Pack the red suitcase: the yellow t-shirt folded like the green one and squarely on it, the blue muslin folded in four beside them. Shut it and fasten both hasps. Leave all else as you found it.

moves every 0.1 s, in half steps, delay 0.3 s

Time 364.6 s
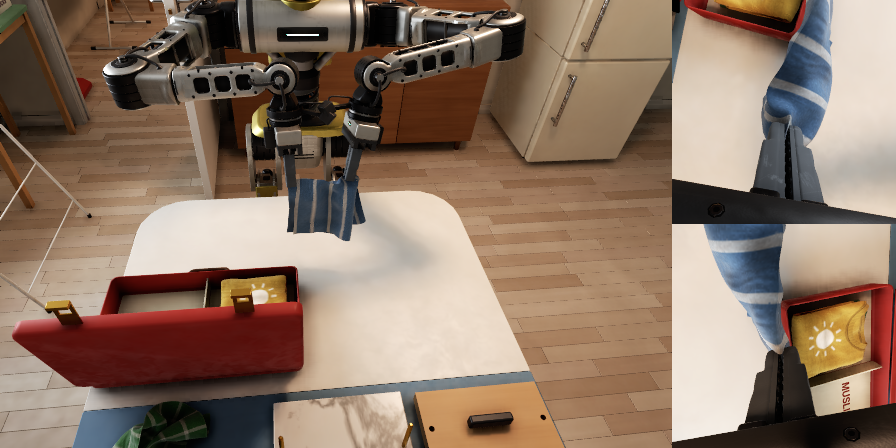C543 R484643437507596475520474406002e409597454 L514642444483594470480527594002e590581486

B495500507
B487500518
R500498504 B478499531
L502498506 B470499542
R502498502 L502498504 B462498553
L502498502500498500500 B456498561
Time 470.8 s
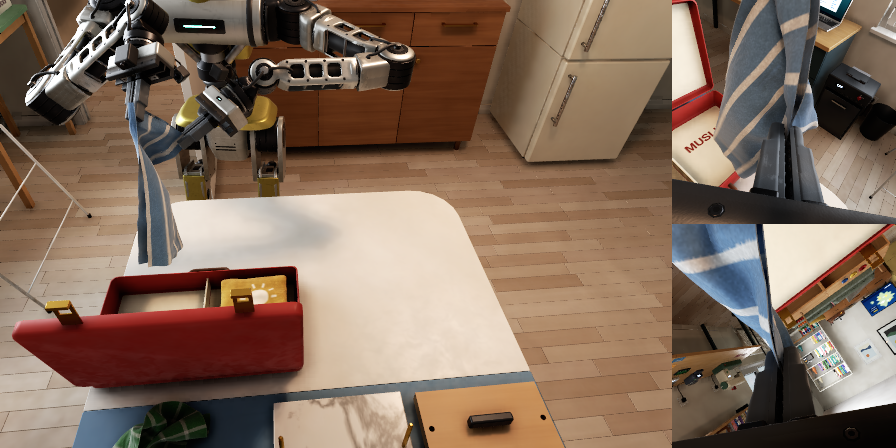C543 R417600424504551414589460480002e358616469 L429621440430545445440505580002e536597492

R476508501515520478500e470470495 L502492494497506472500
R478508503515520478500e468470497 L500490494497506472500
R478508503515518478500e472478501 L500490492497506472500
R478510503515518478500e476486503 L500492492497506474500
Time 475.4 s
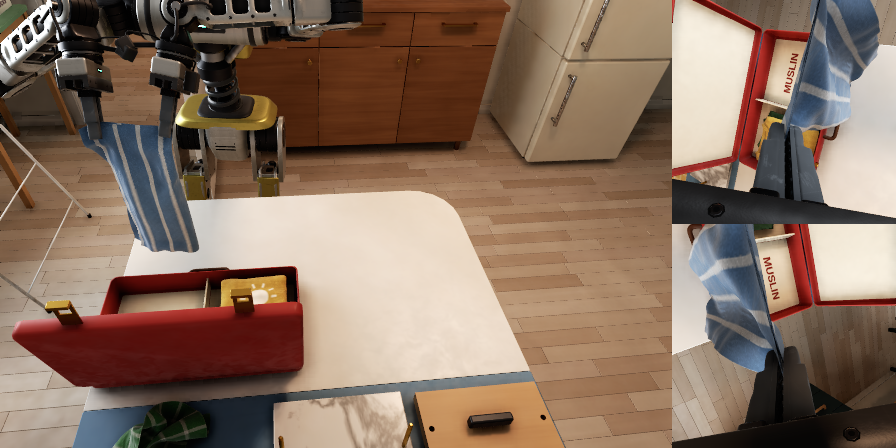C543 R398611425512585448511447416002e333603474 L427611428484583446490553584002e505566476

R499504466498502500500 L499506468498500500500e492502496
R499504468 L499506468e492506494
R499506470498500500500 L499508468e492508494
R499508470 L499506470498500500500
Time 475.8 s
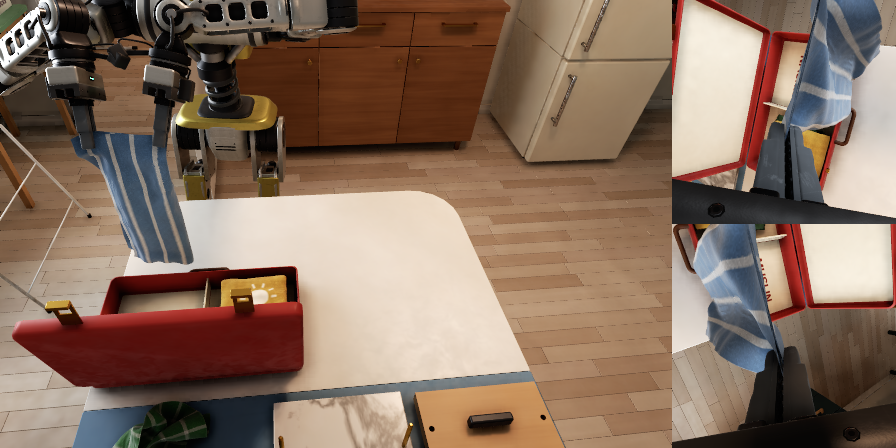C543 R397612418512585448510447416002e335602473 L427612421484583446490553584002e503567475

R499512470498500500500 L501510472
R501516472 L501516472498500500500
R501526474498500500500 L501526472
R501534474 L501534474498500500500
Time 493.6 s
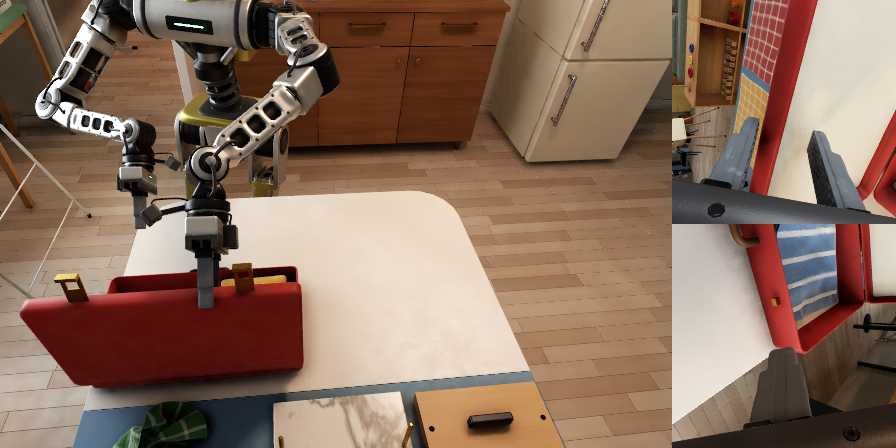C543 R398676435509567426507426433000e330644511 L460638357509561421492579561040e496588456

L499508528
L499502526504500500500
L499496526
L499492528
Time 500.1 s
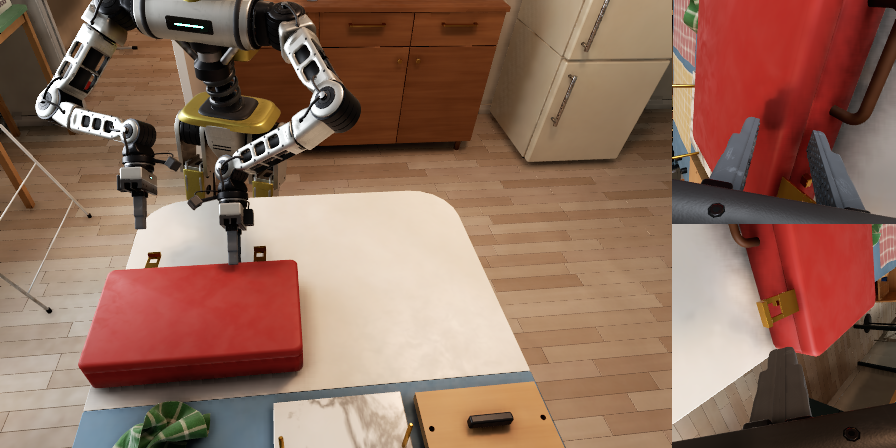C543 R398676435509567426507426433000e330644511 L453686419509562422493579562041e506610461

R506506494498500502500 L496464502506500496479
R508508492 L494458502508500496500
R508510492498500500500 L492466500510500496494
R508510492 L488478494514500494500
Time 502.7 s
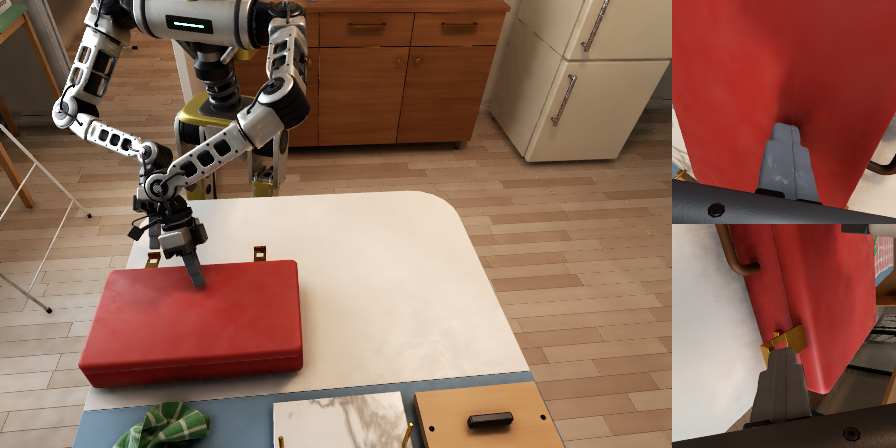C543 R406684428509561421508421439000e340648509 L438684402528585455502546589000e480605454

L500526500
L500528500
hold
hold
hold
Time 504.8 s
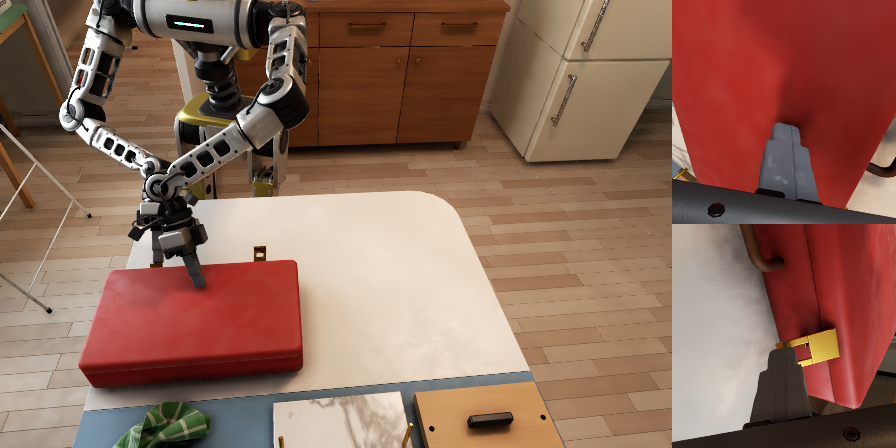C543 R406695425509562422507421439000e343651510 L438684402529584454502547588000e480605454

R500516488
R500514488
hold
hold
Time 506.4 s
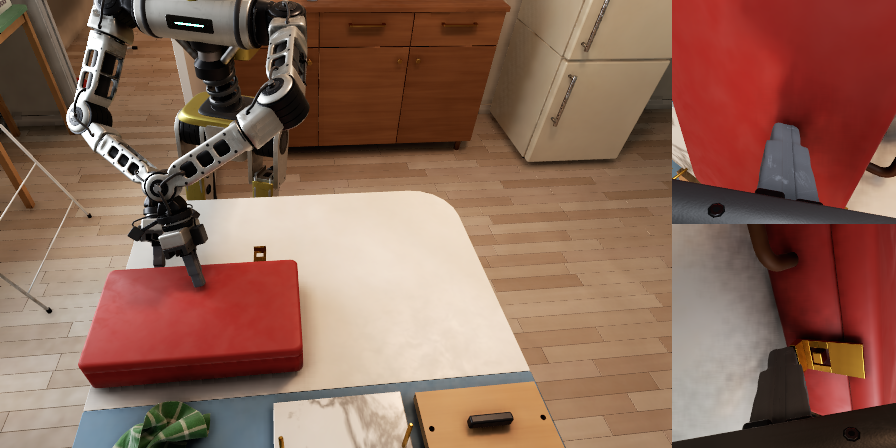C543 R407701420509562422508421439000e348651508 L438684402529584454502547588000e480605454

R500506486
R501506484
R501506484 L500530500
hold
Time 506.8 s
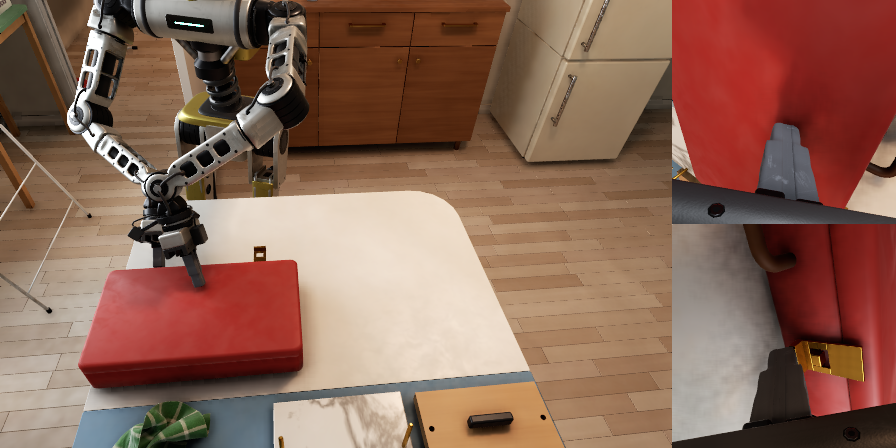C543 R407701419509562422507422438000e348651507 L438684402529584454502547588000e480605454

R502508486
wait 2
R500498500 L504518506
R500490512500498498500 L510506512506502504500
R501476516500498498500 L515494517504500504500
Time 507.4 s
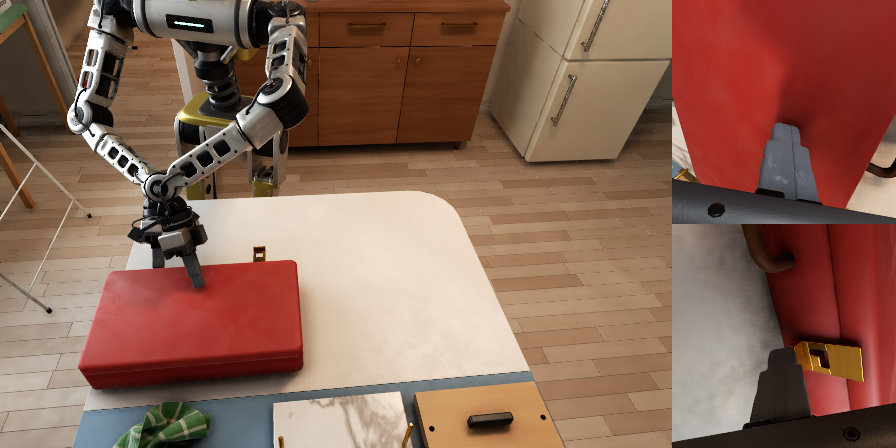C543 R407701419509562422507421439000e349651507 L437684402528584454502548588000e480606454

R501466518502498498500 L521484521502500502500
R504458514504500498500e480484491 L521480519496502504500
R506452510506500498500 L521484519494502506500
R510450506506500496500 L527488523492502506500
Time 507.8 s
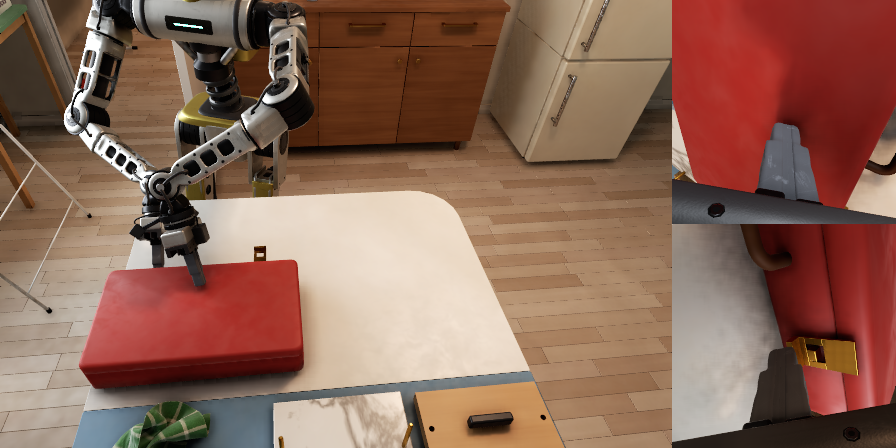C543 R407698421510562422507422438000e345650508 L439683404526585455501546589000e485603454

R514452502506500494500 L533490525488502506500
R520456495508500494500 L539490527486502508500
R530458487510500492500 L541492531486502508500
R543462475512498490500 L541494533488502508500
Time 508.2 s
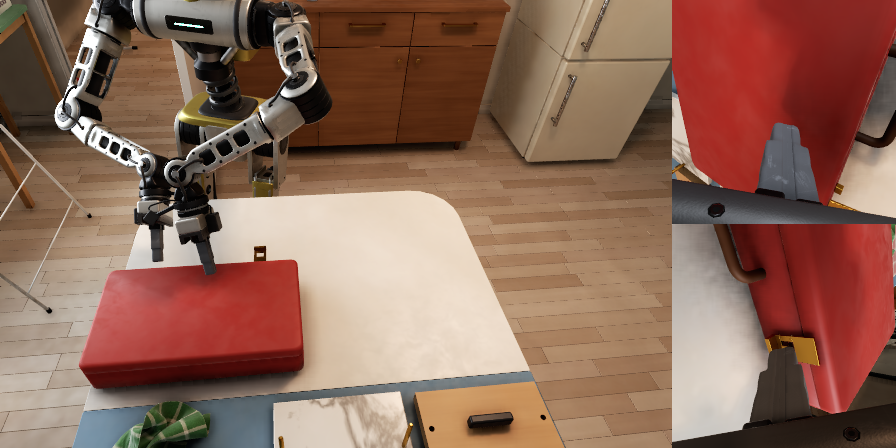C543 R409686424512565425505424435000e342647505 L446679409521583448501553585000e496601456

R547470470512498488500 L539496535488500508500e549496522
R549480468510500488500 L535500535486500506500
R549490470510500490500 L529502535486502506500
R547498474510498492500 L525508535488502506500
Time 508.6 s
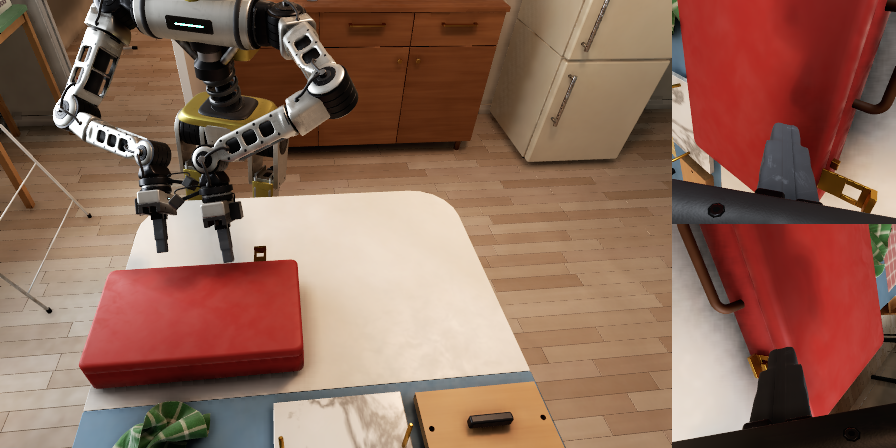C543 R417678419518571431500430428000e348642498 L455677416516578440498561579000e508600461

R545502476508498494500 L521510533488500506500
R543508475506498494500 L517516533486500504500
R541512475506498494500 L515520533488500504500
R537516479506498494500 L513522532490500504500
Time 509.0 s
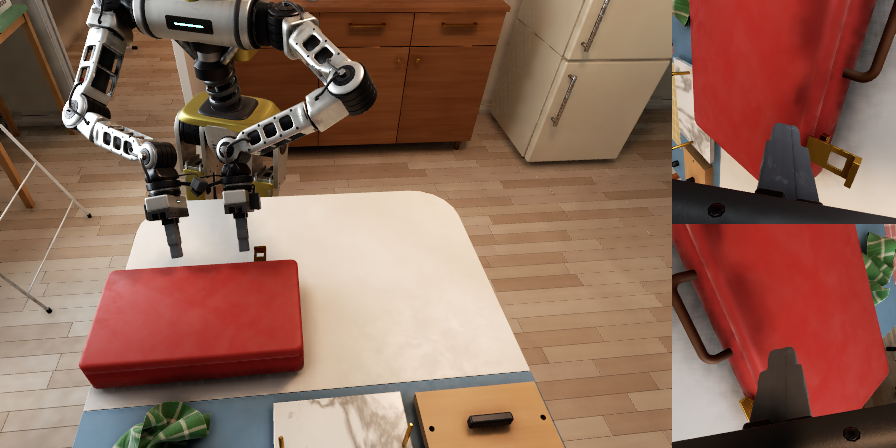C543 R427677413523574437497436423000e359639493 L460678424512572432496569573000e516602466

R537516481506500494500 L511522530490500504500
R533518481506500494500 L509522526490500504500e511534516
R529518485504498496500 L507520522492500504500e509532516
R516512493 L504512514
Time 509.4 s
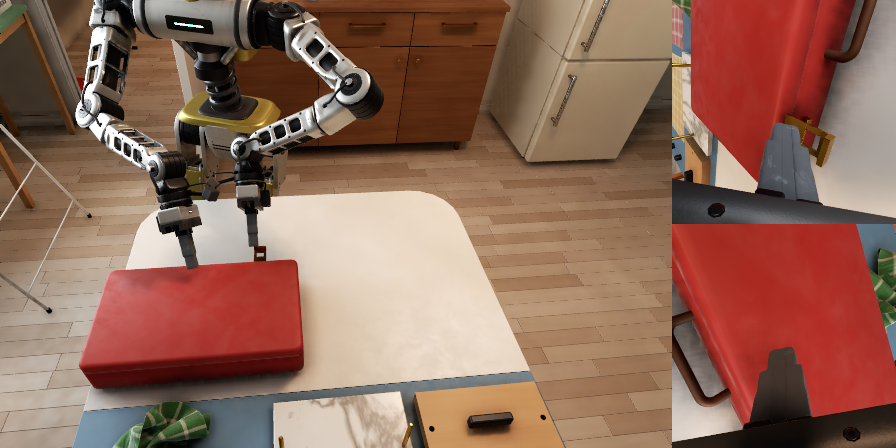C543 R435680408526576441495439421000e370636490 L463682430510567426494574567000e519608468

L500504504498500500500
hold
hold
R500502500
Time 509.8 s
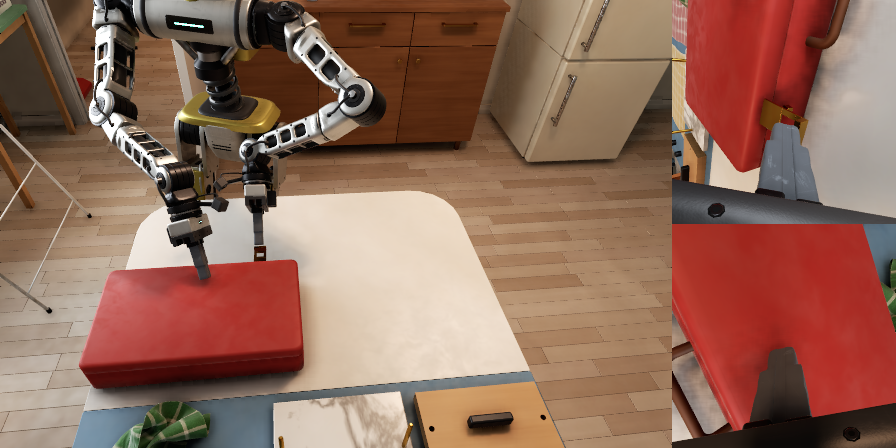C543 R440682406528577443495442419000e375634490 L464685434509564423493577563000e520612470

R500506500 L500500500
R500512500
R500514500
R500518500
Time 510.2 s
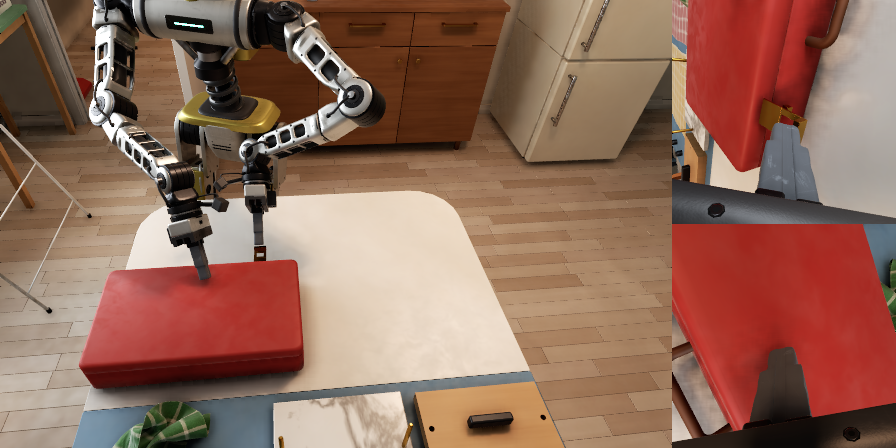C543 R440683406528577443495442419000e375634490 L464685434509563423493577563000e520612470

R500522500
R500524500
R500524500
R500526500
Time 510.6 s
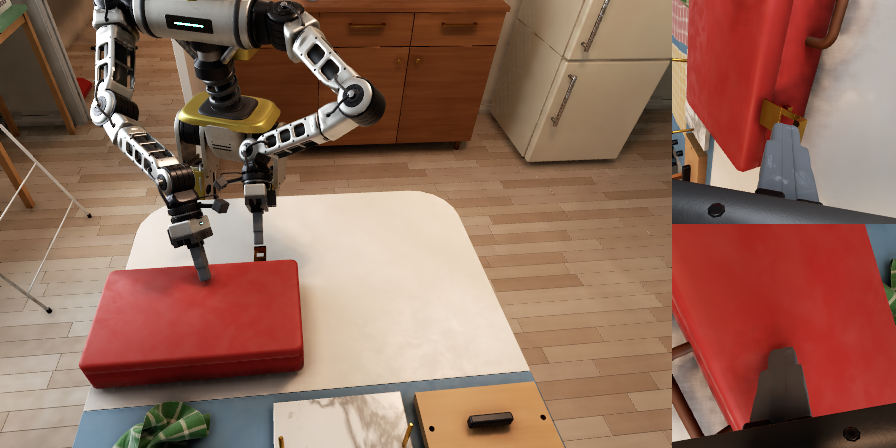C543 R440684406528576442494441420000e376635490 L464685434509563423493577563000e520612470

R500528500
hold
R500530500
hold
hold
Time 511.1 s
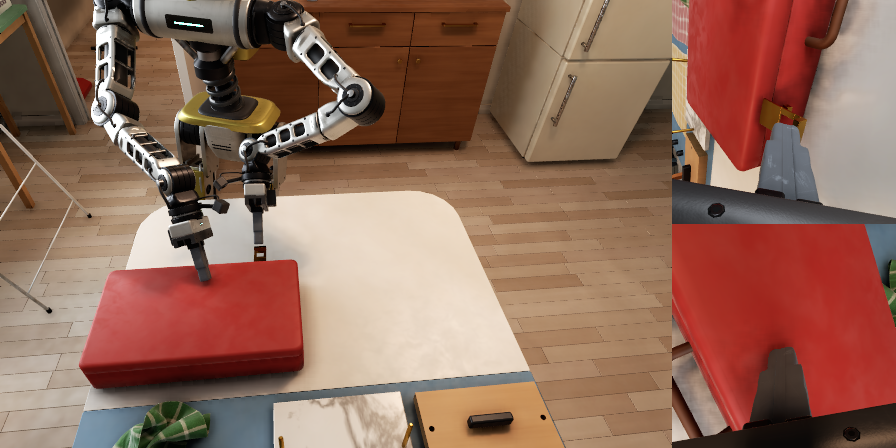C543 R440684406528576441495440420000e376635490 L464685435509563423493577563000e520612470

L502508494498500500500
L502512494496500500500
L502516496
L500518496
L500520496
L500522496
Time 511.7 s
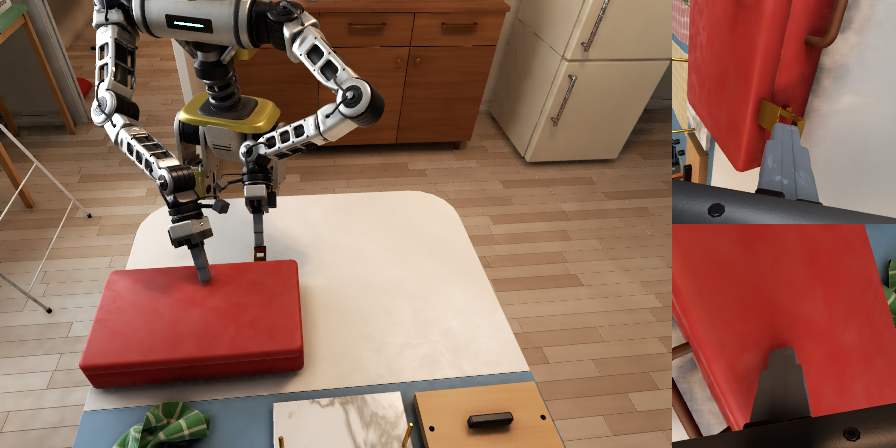C543 R440684406528576441495440420000e376635490 L464686434509562422493579561000e519613470

L502524494
L502524492
L502524492
L502524490
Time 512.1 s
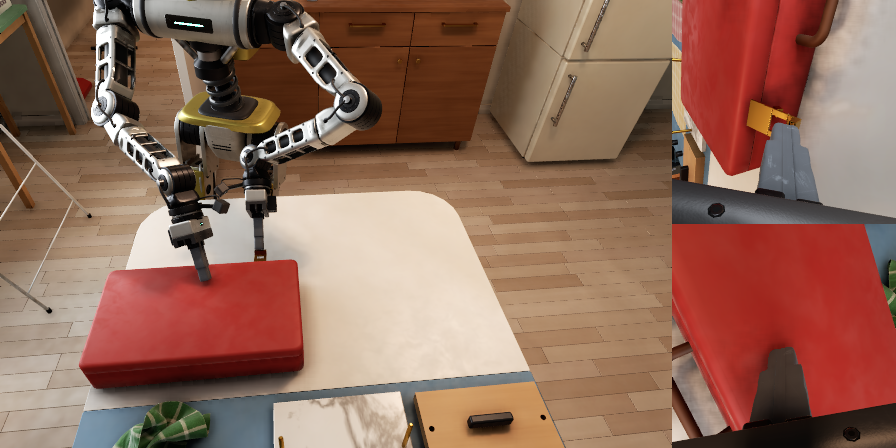C543 R440684406528576441495440420000e376635490 L464691434509562422493579561000e518616470

L502524488
L502524488
L502522488
L500518486
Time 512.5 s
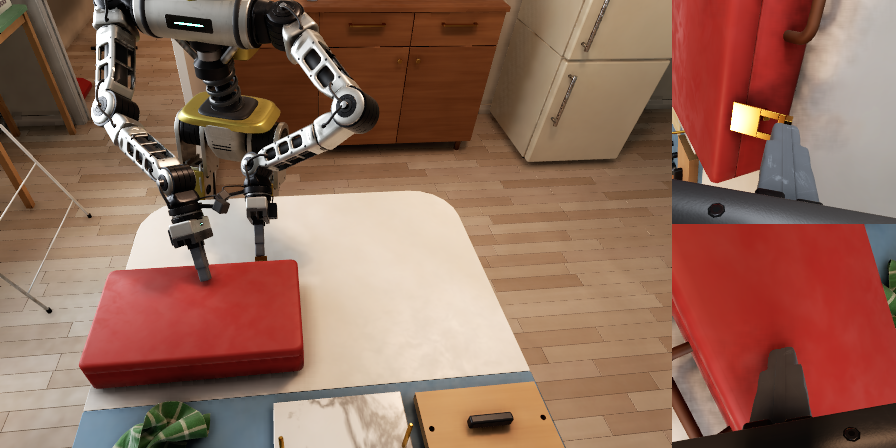C543 R440684406528576441495440420000e376635490 L464695432509561422493579561000e516618470

L502514486
L500512490
hold
L502506496
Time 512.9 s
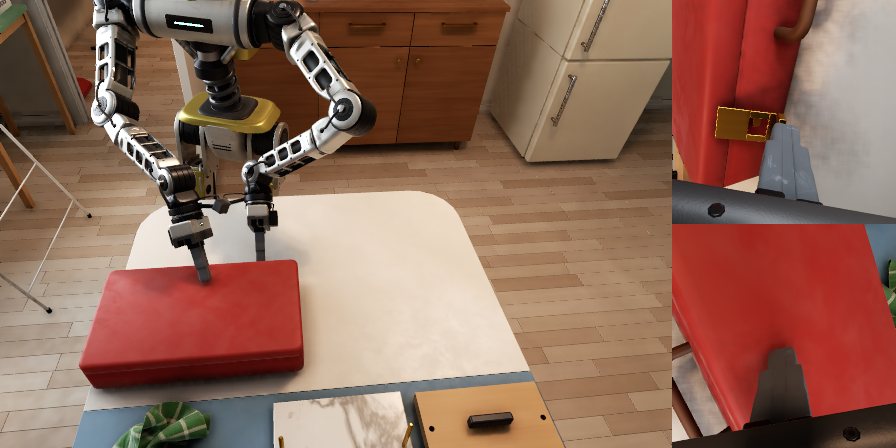C543 R440684406528576441495440420000e376635490 L464698430509561422493579561000e515619470

L502504496
hold
hold
L502506492
L502508490e494498494
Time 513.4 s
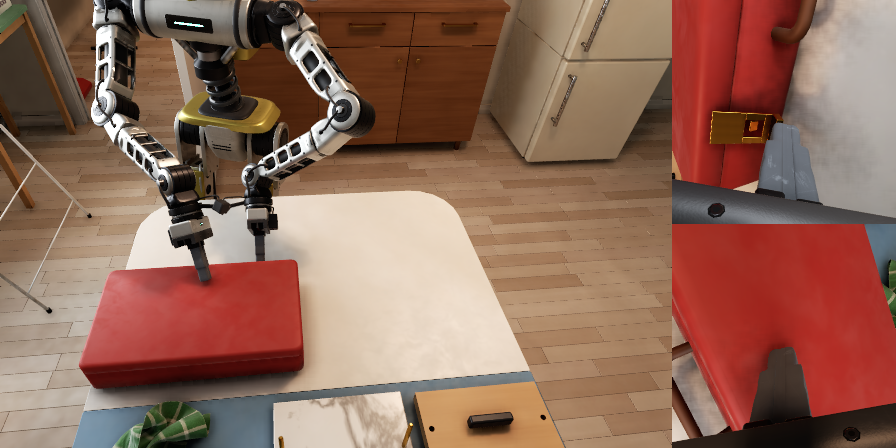C543 R440684406528576441495440420000e376635490 L464699430509562422493579561000e515620470

L502510488
L502510488
L502508488
L502506490
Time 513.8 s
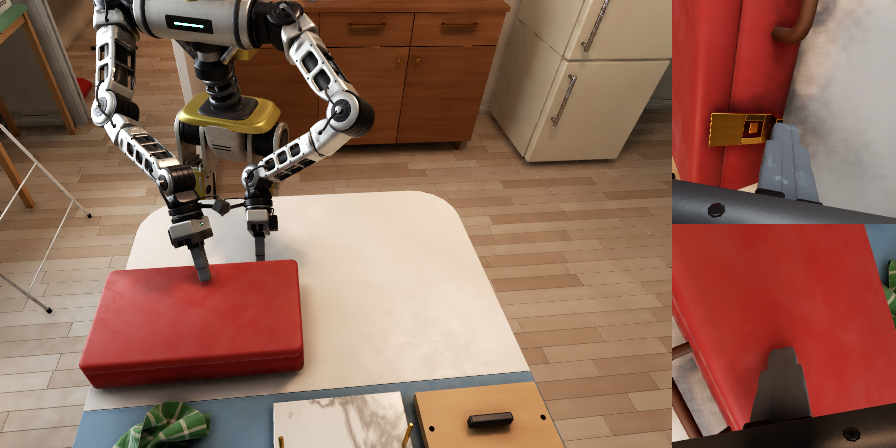C543 R440684406528575441495440420000e376636490 L465700429509561422493579561000e514619469

L500506490
L500506490
L500506488
L502506486
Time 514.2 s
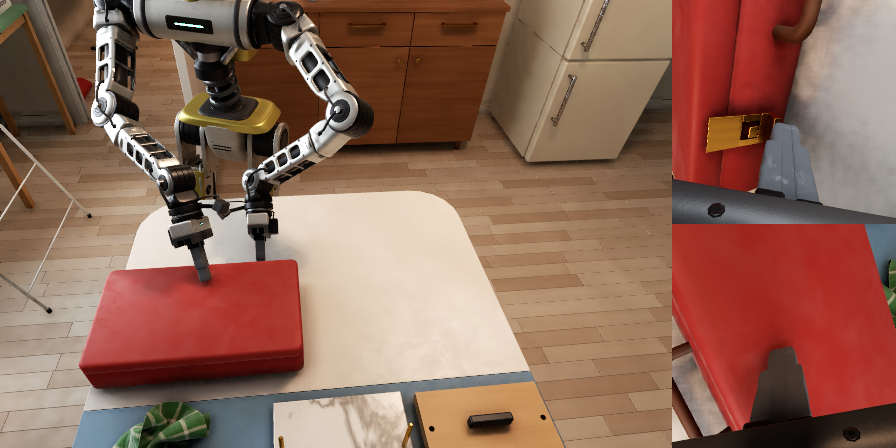C543 R440684406528576441495440420000e376636490 L465701427509562422493579561000e514619469

L502508486
L503508484
L503508482500498502500
R500530500
L503510482
hold
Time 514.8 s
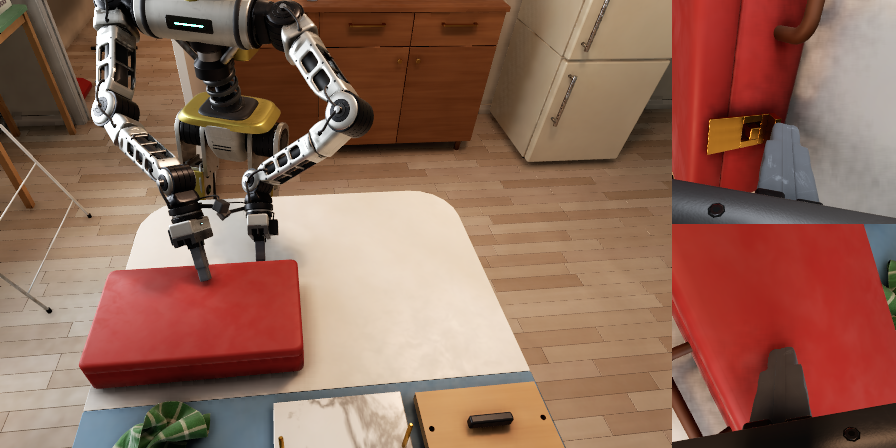C543 R440684406528575441494439421000e376635490 L465701427509562422493579561000e514620469

R500532500
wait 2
R496512504508502500500 L500500496502502500500
R492490508510502502500 L500490508
R486470514 L499478518
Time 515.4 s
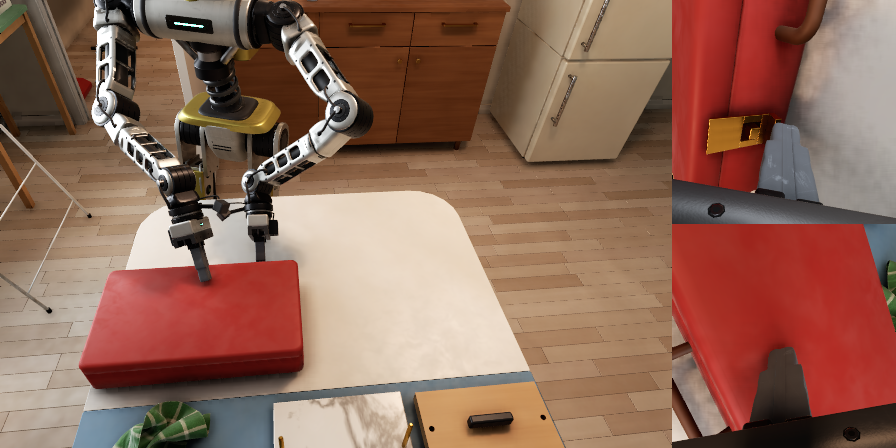C543 R440684405528575440494439421000e376635490 L465701426510561422492579561000e514620469

R479456519504502504510 L499468526500500500510
R475452521498502504509 L503466528504500500509
R467458523496502506508 L511464526508500500517e522470507
R455462532494502508500 L519460525508500500500
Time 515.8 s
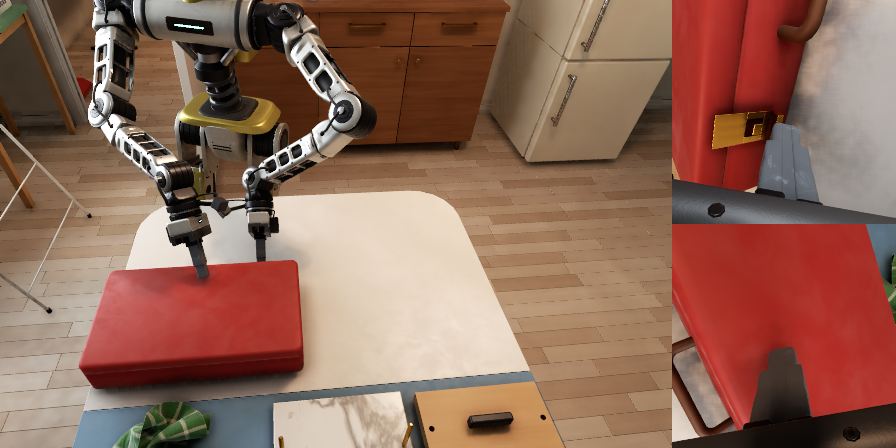C543 R437678408526578443495443418008e371635489 L465697430509562422493578562000e517618470

R447464540492500510509 L525460527510500500511
R438468546492500510500 L533460527510500500500e553470538
R434472548494502508516 L535458523510500502516
R436476548494502508500 L537458521510500502500
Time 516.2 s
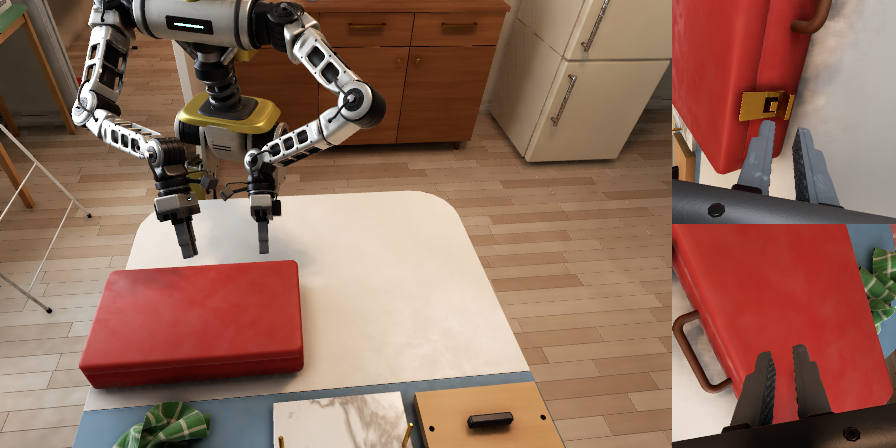C543 R430670414522577440496439421026e359636491 L468689435509566426492575566027e524611473

R438478548494500510521 L537462519512500500521
R442482548494500510500 L537466519514500500500
R444484546494500508519 L537466517516500503518
R446484546494500508500 L539468517514500502500
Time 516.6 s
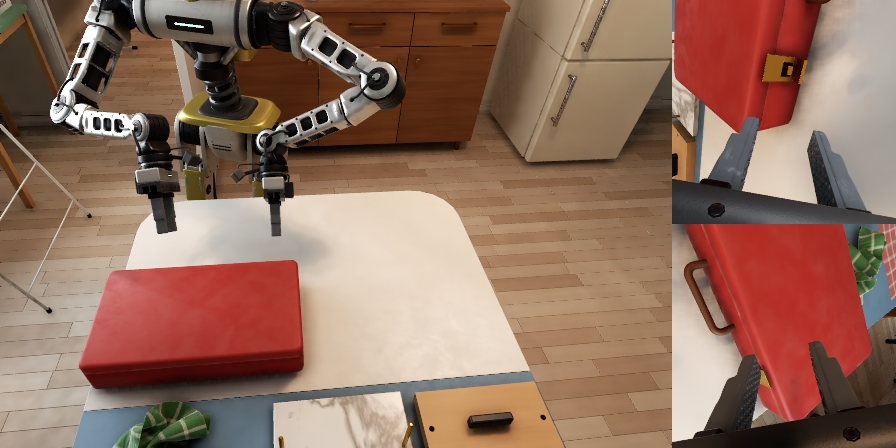C543 R416663424517575435500435424056e344638496 L476680440508572431492569572056e535603484

R448486544494502508515 L539472515514500500516
R453490542494502506500 L538476513514500500500
R455494538496500506513 L536478511512500502513
R459494535496500506500 L532480511510500502500
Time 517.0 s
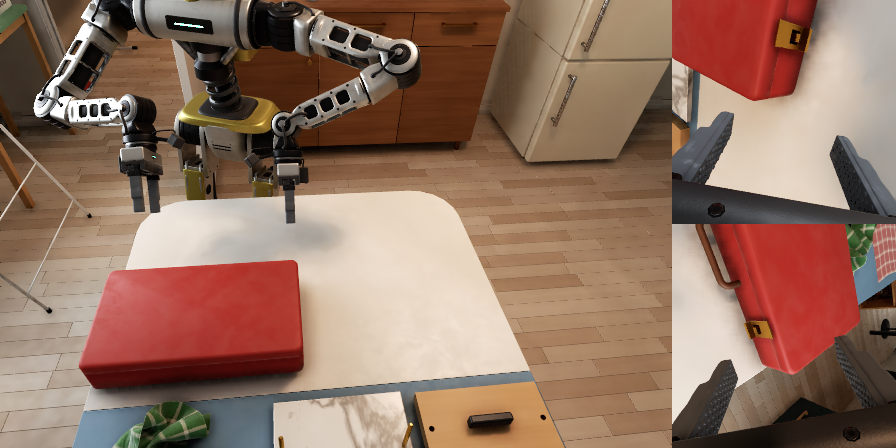C543 R404659435512572432504431428095e333638503 L484673444507579440491561579095e544598498

R467496531496500504500 L528484509508500500500
R481500519498500502500 L516492503
L506498500
hold
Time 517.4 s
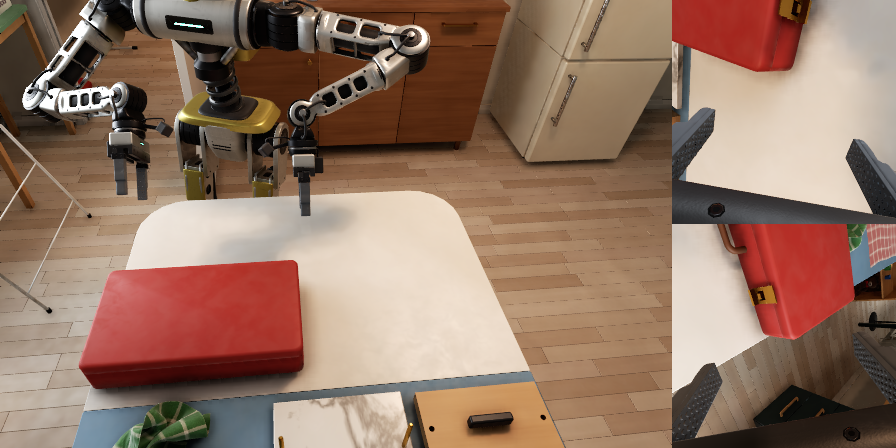C543 R394658444509569428507428431110e324638509 L492667447506585447491553584110e548597510

hold
hold
hold
hold
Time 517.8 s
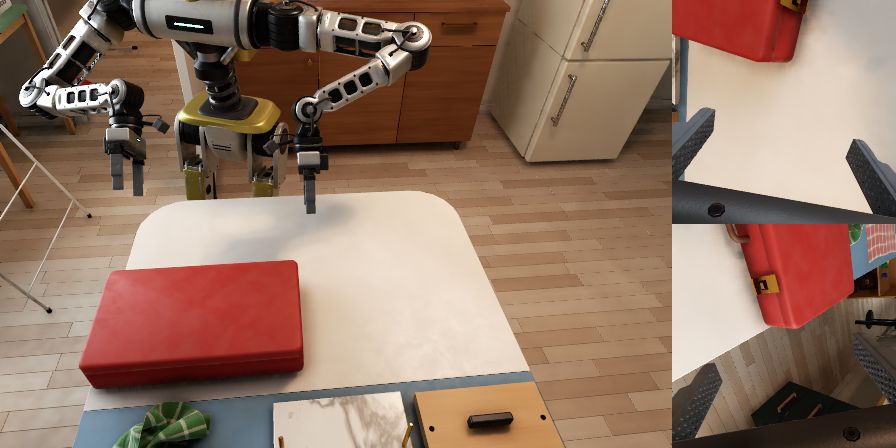C543 R393658445508569428507428431110e323638510 L493667447506585448491553584110e548597511

hold
hold
hold
hold
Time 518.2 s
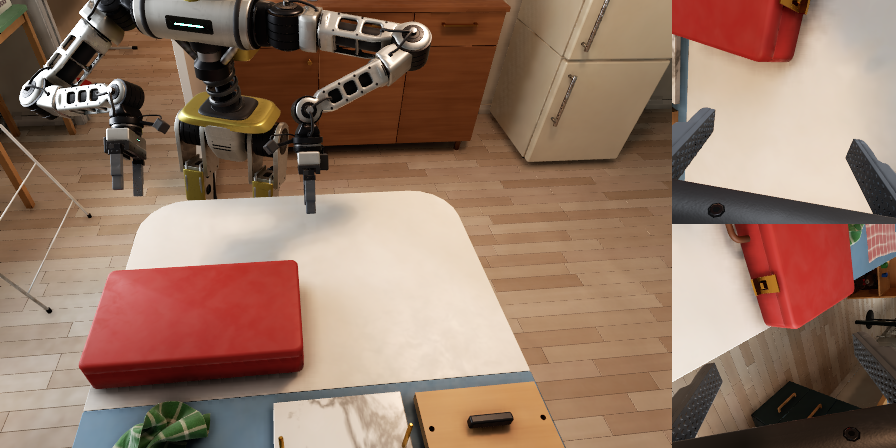C543 R393658445508569428507428431110e323638510 L493667447506585448491553584110e548597511

hold
hold
hold
hold
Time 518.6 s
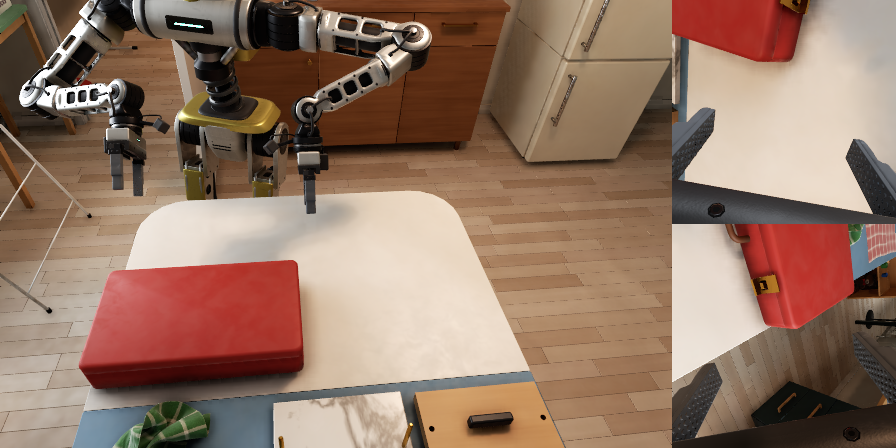C543 R393658445508569428507428431110e323638510 L493667447506585448491553584110e548597511

done
